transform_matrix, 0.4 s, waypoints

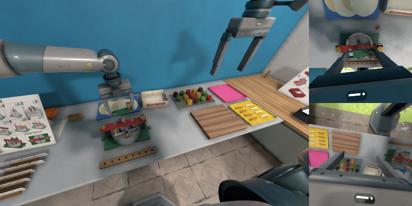R 442 -429 418, 0 0 -100, 0 100 0, 128. L 549 34 203, 0 1 -100, 13 -99 -1, 104. Base. Camera 135 -25 598, 72 -21 -67, -28 -96 0
right matrix: -1.000 0.000 -0.002 0.442 0.000 1.000 0.001 -0.429 0.002 0.001 -1.000 0.418; gripper: 0.128
left matrix: 0.991 0.133 0.000 0.549 0.133 -0.991 0.006 0.034 0.000 -0.006 -1.000 0.203; gripper: 0.104
base: 0.000 0.000 0.000

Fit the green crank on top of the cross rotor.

right matrix: -1.000 0.000 -0.002 0.442 0.000 1.000 0.002 -0.428 0.002 0.002 -1.000 0.418
left matrix: 0.991 0.133 0.002 0.549 0.133 -0.991 -0.002 0.008 0.002 0.002 -1.000 0.208; gripper: 0.094
